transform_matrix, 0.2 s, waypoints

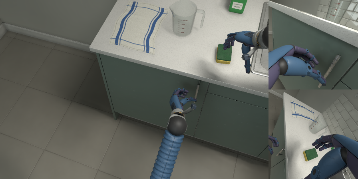R 795 -85 571, 0 0 -100, 100 0 0, 116, tips 15 -27 139, 23 111 142, 6 111 142, -11 111 137. L 874 44 252, 23 -84 -50, -97 -26 0, 42, tips 15 -14 144, 23 -71 142, 6 -71 142, -10 -71 137. Camera 306 515 1449, 51 -17 -84, -40 -91 -6
right matrix: -0.001 1.000 -0.003 0.795 1.000 0.001 -0.002 -0.085 -0.002 -0.003 -1.000 0.571; gripper: 0.116; thumb: 0.015 -0.027 0.139; index: 0.023 0.111 0.142; middle: 0.006 0.111 0.142; ring: -0.011 0.111 0.137
left matrix: 0.127 -0.966 0.226 0.874 -0.479 -0.259 -0.839 0.044 0.869 -0.002 -0.495 0.252; gripper: 0.042; thumb: 0.015 -0.014 0.144; index: 0.023 -0.071 0.142; middle: 0.006 -0.071 0.142; ring: -0.010 -0.071 0.137

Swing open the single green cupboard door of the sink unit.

right matrix: -0.001 1.000 -0.002 0.795 1.000 0.001 -0.001 -0.085 -0.001 -0.002 -1.000 0.571
left matrix: 0.126 -0.966 0.228 0.882 -0.479 -0.260 -0.838 0.013 0.869 -0.003 -0.495 0.243; gripper: 0.033; thumb: 0.014 -0.019 0.144; index: 0.023 -0.066 0.142; middle: 0.006 -0.066 0.142; ring: -0.010 -0.066 0.137
